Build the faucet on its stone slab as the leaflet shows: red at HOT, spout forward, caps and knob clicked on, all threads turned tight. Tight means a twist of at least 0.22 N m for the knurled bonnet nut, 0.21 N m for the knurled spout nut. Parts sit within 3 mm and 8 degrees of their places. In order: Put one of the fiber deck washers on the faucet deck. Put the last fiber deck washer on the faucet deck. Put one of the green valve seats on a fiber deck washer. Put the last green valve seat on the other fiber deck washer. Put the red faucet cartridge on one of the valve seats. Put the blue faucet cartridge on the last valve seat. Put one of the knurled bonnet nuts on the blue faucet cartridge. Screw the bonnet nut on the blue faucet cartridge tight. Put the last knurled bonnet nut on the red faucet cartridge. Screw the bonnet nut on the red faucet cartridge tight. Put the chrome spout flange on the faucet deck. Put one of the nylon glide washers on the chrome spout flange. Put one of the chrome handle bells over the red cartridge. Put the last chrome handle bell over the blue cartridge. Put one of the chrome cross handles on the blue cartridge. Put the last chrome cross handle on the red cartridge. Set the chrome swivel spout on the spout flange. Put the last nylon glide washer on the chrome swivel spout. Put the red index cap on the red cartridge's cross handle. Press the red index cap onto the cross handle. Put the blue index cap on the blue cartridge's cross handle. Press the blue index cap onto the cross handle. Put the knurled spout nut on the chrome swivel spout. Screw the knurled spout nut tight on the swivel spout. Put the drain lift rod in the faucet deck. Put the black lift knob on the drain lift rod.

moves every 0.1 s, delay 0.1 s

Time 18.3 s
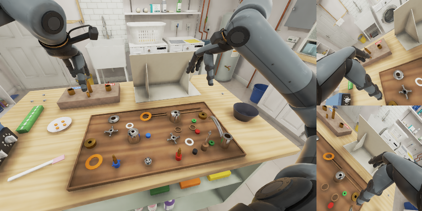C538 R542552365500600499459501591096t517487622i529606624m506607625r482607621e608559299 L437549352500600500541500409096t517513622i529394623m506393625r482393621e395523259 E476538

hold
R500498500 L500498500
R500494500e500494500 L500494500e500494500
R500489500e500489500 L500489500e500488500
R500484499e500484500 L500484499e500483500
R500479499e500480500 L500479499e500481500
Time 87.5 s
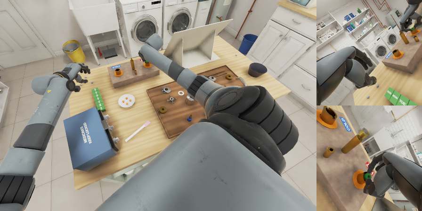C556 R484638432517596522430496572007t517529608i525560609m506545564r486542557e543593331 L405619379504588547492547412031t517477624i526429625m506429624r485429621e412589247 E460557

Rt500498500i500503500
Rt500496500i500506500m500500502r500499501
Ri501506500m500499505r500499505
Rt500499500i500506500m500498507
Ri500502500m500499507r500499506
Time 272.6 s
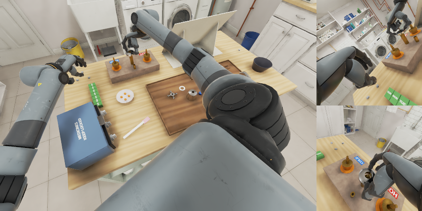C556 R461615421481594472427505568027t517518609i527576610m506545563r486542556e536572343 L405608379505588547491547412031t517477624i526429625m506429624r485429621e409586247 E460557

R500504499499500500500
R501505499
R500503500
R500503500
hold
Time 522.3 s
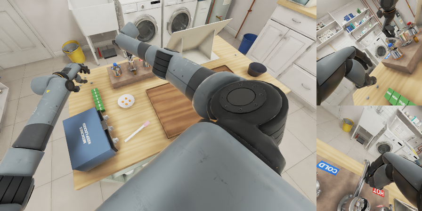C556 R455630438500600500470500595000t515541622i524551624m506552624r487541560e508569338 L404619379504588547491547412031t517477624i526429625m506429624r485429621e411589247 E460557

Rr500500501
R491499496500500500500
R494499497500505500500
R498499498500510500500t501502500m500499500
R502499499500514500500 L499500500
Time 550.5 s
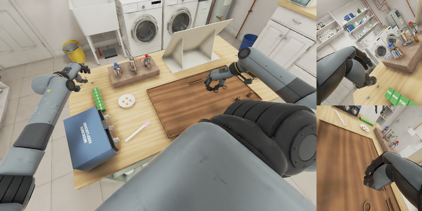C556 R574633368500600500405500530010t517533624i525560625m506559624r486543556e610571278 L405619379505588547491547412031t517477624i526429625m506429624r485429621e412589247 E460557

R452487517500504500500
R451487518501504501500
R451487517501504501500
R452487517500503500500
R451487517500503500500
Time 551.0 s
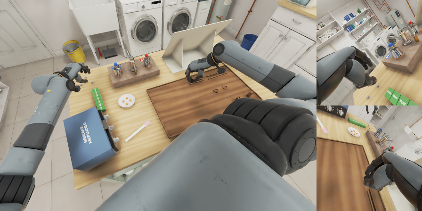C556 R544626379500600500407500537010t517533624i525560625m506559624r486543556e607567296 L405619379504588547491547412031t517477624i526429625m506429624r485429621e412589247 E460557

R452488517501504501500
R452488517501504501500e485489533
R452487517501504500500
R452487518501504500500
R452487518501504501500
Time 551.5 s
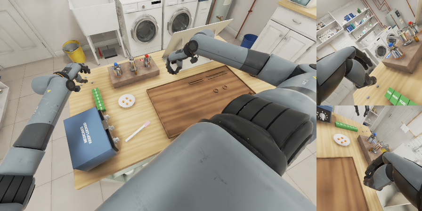C556 R521620388501600500410501543010t517533624i525560625m506559624r486543556e600562312 L405619379504588547491547412031t517477624i526429625m506429624r485429621e412589247 E460557

R452487518501504501500
R452487518500504501500
R452487518500504501500
R452487518501503501500
R451488518501503500500
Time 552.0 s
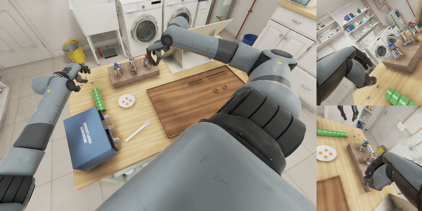C556 R494613398500600500413500550010t517533624i525560625m506559624r486543556e584565329 L405619379504588547491547412031t517477624i526429625m506429624r485429621e412589247 E460557

R451489517501504500500
R452491517501504501500
R457497515501503501500
R474510509
R491519503
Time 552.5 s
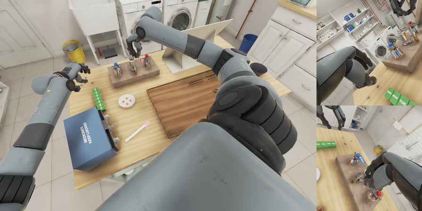C556 R468608408500600501417500555010t517533624i525560625m506559624r486543556e558572340 L405619379505588547491547412031t517477624i526429625m506429624r485429621e412589247 E460557

R500516500
R502506499500500500500
hold
hold
R499500500
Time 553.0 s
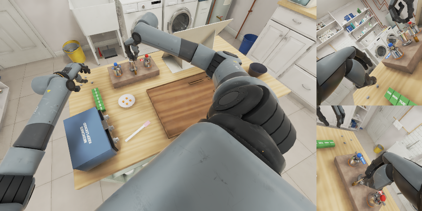C556 R467614408500600501417500555010t517533624i525560625m506559624r486543556e557573340 L405619379505588547491547412031t517477624i526429625m506429624r485429621e412589247 E460557

hold
R499501500500500501500
R499504501499500503500
R499506501499500503500
R499507500
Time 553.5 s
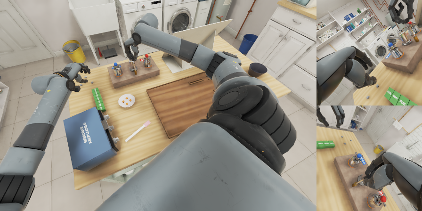C556 R466614408498600500417498555010t517533624i525560625m506559624r486543556e557574340 L405619379505588547491547412031t517477624i526429625m506429624r485429621e412589247 E460557

R500505500
hold
hold
hold
R500501499
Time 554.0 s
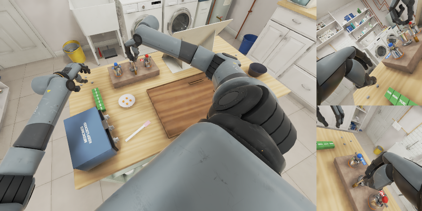C556 R466615409497600500417497555010t517533624i525560625m506559624r486543556e557575340 L405619379505588547491547412031t517477624i526429625m506429624r485429621e412589247 E460557

R500498498
R500498499
hold
R500500500
R500502499
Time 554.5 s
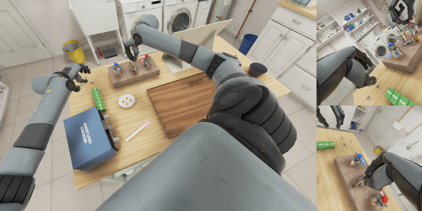C556 R466615408497600500417497555010t517533624i525560625m506559624r486543556e558574339 L405619379505588547491547412031t517477624i526429625m506429624r485429621e412589247 E460557

R500504499
R500504500
hold
hold
hold
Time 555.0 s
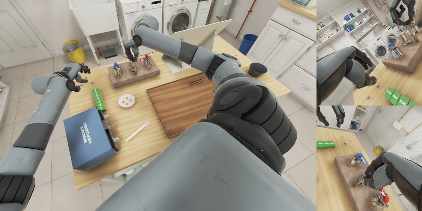C556 R466616408497600500417497555010t517533624i525560625m506559624r486543556e558575339 L405619379505588547491547412031t517477624i526429625m506429624r485429621e412589247 E460557

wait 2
R500501500t502512496i500494498m500494498r500500501
R500503500t503522491i499489496m500490495
Rt504530486i499484494m500485493
hold
R500504499t503529487i499483494m500484493
R500508500i499483493m500484492r500500499
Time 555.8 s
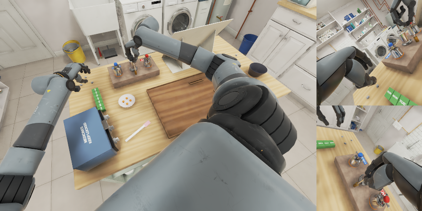C556 R466617408497600500417497555007t518536623i525561625m506559625r486543557e557575339 L405619379505588547491547412031t517477624i526429625m506429624r485429621e412589247 E460557

R501512500
R501515500
R501515500
hold
hold
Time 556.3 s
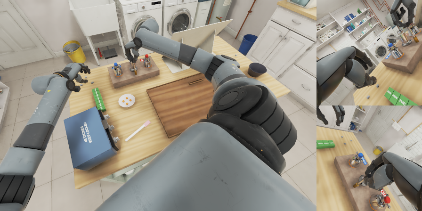C556 R465618409496600501417496555007t518536623i525560624m506558624r486543556e557576340 L405619380505588547491548412031t517477624i526429625m506429624r485429621e412589248 E460557

R501506501
R502497500
R501489501
R500482500
R500485499
hold
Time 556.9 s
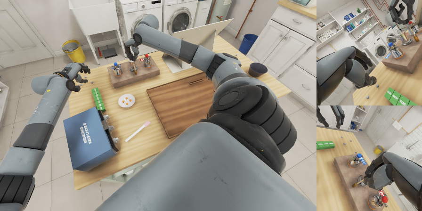C556 R466613408497600500417497555007t518536623i525560624m506559624r486543556e558574339 L405619379505588547491547412031t517477624i526429625m506429624r485429621e412589247 E460557

hold
hold
hold
hold
hold
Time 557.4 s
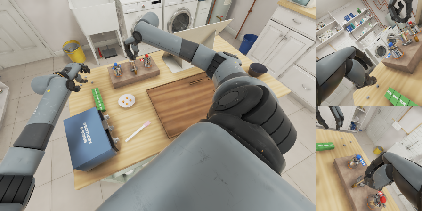C556 R466613408497600500417497555007t518536623i525560624m506559624r486543556e558574339 L405619379505588547491547412031t517477624i526429625m506429624r485429621e412589247 E460557

R500508499
R500517499t502523491i499488496m500488495
R500514500t501508498i500496499m500496499
Rt500499500i500501500m500501500
Rt500499500i500501500
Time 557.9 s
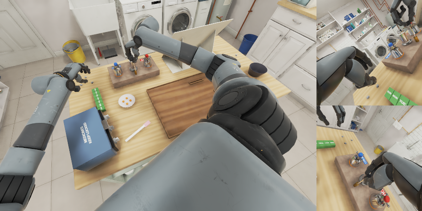C556 R466617408497600500417497555009t518534623i525561625m506559625r486543556e557576339 L405619379505588547491547412031t517477624i526429625m506429624r485429621e412589247 E460557

R500500499t500499500i500502500m500502500
Rt500498500i500502500m500502500
Rt500494500i501505500m500506500r500499502
Rt499493499i501506499m500507499r500499505
Rt499495500i500504500m500505500r500497506
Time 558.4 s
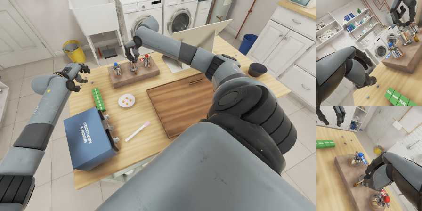C556 R466617408497600500417497555019t518530624i525565625m506564625r487542557e557576339 L405619379505588547491547412031t517477624i526429625m506429624r485429621e412589247 E460557

Ri500501500m500502500r500498506
Rr500499505
Ri500499500r500500504
R500497500
R501485499
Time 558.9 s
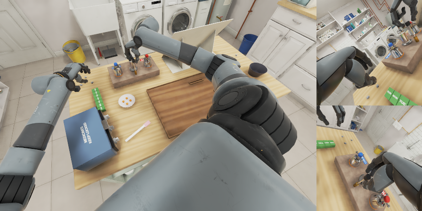C556 R466617408497600500417498555025t517526624i525568625m506567624r487540566e557575339 L405619379505588547491547412031t517477624i526429625m506429624r485429621e412589247 E460557

R503471497500502500500t500497500i500503500m500503500
R512468489500508500500t500492500i501508500m500509500
R522472481499513500500t500487500i501513500m500513500
R529477476499516500500
R530481476500517500500
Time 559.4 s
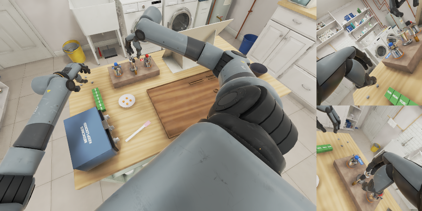C556 R473604403497600500425497566044t517517624i526577625m506578625r487540566e569570337 L405619379505588547491547412031t517477624i526429625m506429624r485429621e412589247 E460557

R525485479500515500500
R518489484499512499500
R509495492499507499500
R502499497
hold
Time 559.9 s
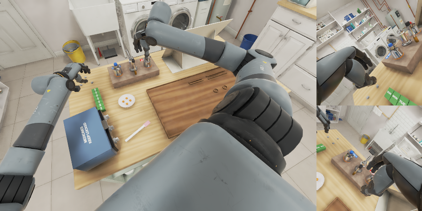C556 R482597395497600501441497581052t517513624i527581625m506581625r487540566e578567333 L405619379505588547491547412031t517477624i526429625m506429624r485429621e412589247 E460557

hold
R500500500
hold
R500500500
hold
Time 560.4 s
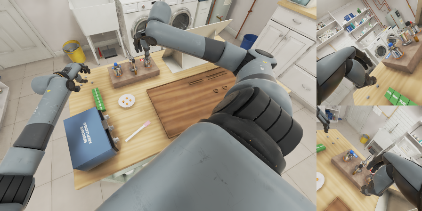C556 R482597395497600501441498581052t517513624i527581625m506581625r487540566e577567333 L405619379505588547491547412031t517477624i526429625m506429624r485429621e412589247 E460557

hold
hold
hold
hold
hold
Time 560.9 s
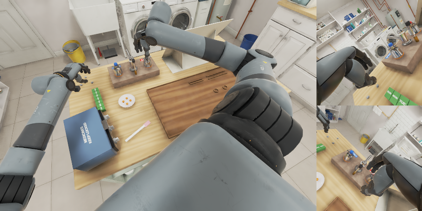C556 R482598395497600501441498581052t517513624i527581625m506581625r487540566e577567333 L405619379505588547491547412031t517477624i526429625m506429624r485429621e412589247 E460557

hold
hold
hold
hold
hold
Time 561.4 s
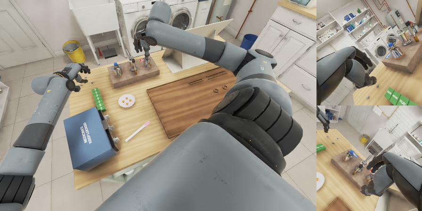C556 R482597395497600501441498581052t517513624i527581625m506581625r487540566e577567333 L405619379505588547491547412031t517477624i526429625m506429624r485429621e412589247 E460557

done
